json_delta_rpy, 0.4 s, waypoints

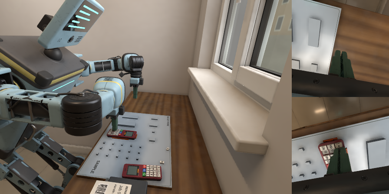R 409 9 39, 0 0 -100, 2 100 0, 3. L 463 271 114, 0 0 -100, 2 100 0, 3. Base. Camera 613 -682 460, -8 94 -34, 99 10 4

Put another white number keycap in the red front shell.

{"right": {"position": {"x": 27.7, "y": -20.9, "z": 16.7}, "rotation": {"roll": 0.0, "pitch": 0.0, "yaw": -11.6}, "grip": 0.19}, "left": {"position": {"x": 0.2, "y": 0.3, "z": 0.1}, "grip": 0.06}, "base": {"forward": 0.0, "left": -0.2, "turn_left": 0.0}}
